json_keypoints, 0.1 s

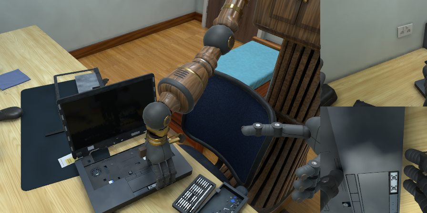R 660 -63 793, 2 2 -100, 17 98 2, 79, tips 0 -49 145, 23 48 147, 0 48 147, -23 48 147. L 662 254 1162, 91 -41 -7, -42 -89 -19, 126, tips 0 76 145, 23 -74 147, 0 -74 147, -23 -74 147. Camera 1008 369 1513, -50 -60 -63, -77 64 0
{"right": {"points": [657.9, -65.6, 912.8, 651.5, -112.2, 791.8, 668.9, -14.4, 794.0], "thumb": [0.0, -49.4, 145.0], "index": [23.0, 47.7, 146.7], "middle": [0.0, 47.7, 146.7], "ring": [-23.0, 47.7, 146.8]}, "left": {"points": [553.3, 302.9, 1170.4, 631.9, 188.7, 1147.7, 692.8, 318.5, 1175.9], "thumb": [0.0, 75.8, 144.9], "index": [23.0, -74.1, 146.5], "middle": [0.0, -74.1, 146.5], "ring": [-23.0, -74.1, 146.5]}}

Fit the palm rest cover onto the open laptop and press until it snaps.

{"right": {"points": [657.6, -66.3, 919.4, 651.2, -113.1, 798.3, 668.6, -14.9, 800.5], "thumb": [0.0, -49.4, 145.1], "index": [23.0, 48.0, 146.7], "middle": [0.0, 48.0, 146.7], "ring": [-23.0, 48.0, 146.7]}, "left": {"points": [553.1, 302.9, 1170.2, 631.7, 188.7, 1147.6, 692.6, 318.5, 1175.8]}}
